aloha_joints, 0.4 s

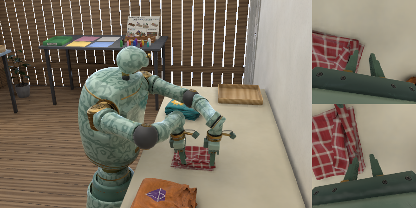R joints 111 33 -105 125 -128 88 55, 439 -93 61, 18 7 -98, 24 -97 -3, 29. L joints 96 -9 -82 51 119 -117 -69, 567 -62 60, -4 4 -100, 22 -97 -4, 29. Torso joints 223. Base. Camera 799 -1363 919, -33 86 -40, 94 35 -3
[1.670, -0.160, -1.437, 0.887, 2.072, -2.040, -1.198, 0.26, 1.937, 0.581, -1.838, 2.187, -2.234, 1.529, 0.960, 0.27, 0.223, 0.000, 0.000, 0.000]

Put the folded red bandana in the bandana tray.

[1.715, -0.038, -1.411, 1.051, 2.154, -2.087, -1.129, 0.26, 2.005, 0.478, -1.784, 2.159, -2.164, 1.621, 0.970, 0.26, 0.223, 0.000, 0.000, 0.000]
